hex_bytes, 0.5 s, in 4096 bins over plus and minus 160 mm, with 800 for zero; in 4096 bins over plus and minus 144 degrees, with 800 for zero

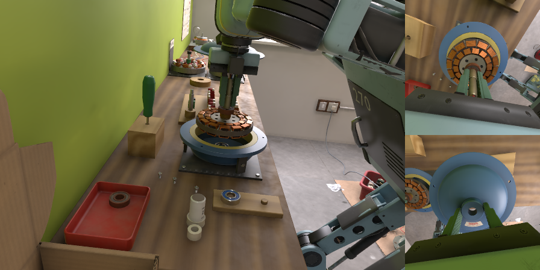R 99 115 991, 0 100 -1, -11 1 99, 49. L 83 230 716, -1 100 1, 100 1 9, 16. Base. Camera 387, 4 42 91, 100 -9 0

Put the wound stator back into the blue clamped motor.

800800800800800800A5881F81A890800800800FFE800800800
